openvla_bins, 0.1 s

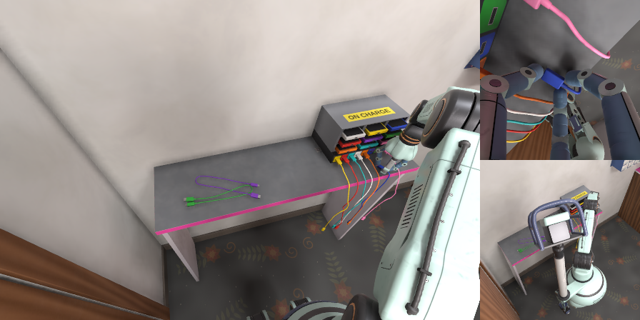R 557 30 832, -1 65 76, 35 72 -60, 26, tips 0 -31 149, 14 8 147, -13 8 147. Base. Head -15 50. Camera 1524, 0 -64 -77

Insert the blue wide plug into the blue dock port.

128 128 128 128 128 128 45 128 128 126 128 128 128 128 128 128 128 128 128 128 128
